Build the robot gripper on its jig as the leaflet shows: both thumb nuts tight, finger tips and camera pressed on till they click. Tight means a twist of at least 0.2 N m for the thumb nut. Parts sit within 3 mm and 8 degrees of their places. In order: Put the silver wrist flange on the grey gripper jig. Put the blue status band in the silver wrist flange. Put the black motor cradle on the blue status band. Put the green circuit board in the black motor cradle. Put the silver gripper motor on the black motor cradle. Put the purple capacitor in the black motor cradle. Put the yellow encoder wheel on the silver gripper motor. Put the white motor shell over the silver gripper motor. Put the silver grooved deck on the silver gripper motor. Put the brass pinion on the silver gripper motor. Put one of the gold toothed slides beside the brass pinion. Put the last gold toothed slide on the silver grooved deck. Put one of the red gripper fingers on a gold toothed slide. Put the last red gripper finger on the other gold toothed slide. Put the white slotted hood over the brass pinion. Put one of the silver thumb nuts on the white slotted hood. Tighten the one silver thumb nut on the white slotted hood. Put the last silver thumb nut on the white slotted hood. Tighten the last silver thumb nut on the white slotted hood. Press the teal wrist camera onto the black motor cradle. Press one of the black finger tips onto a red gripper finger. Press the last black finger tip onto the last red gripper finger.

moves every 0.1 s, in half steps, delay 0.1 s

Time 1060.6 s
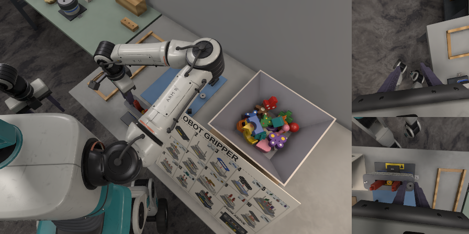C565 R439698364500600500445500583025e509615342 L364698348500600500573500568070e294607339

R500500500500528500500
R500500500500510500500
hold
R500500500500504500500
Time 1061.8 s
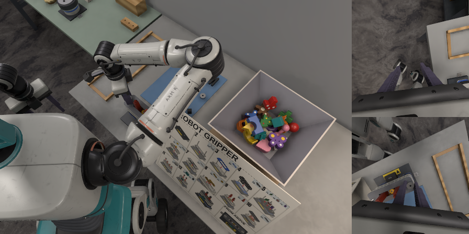C565 R438698364500600500475500597025e509614342 L364698348500600500573500568070e294606339

hold
R500500500500502500512
hold
hold
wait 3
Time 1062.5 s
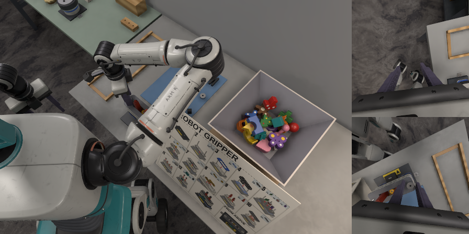C565 R438698364500600500476500597037e509614342 L364698348500600500573500568070e294606339

hold
hold
R500484500
R500462500
R502436501
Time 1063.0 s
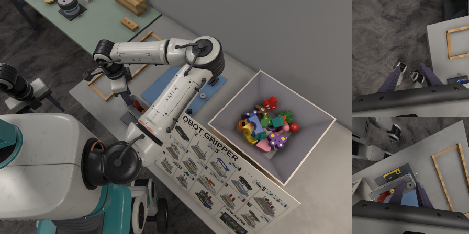C565 R439694364500600500476500597037e509612342 L364698348500600500573500568070e294606339

R508422502500494500507
R524430510500476500500
R543450518498456499500
R553480526498444499500
